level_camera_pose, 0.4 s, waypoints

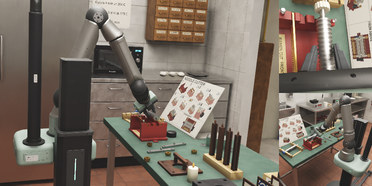R 86 441 1825, 33 70 63, 76 -60 27, 31. Camera 1407, 1 18 98, 100 -7 0
R521610706533570563576440527031

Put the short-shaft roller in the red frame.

R521611706533570564575440526000
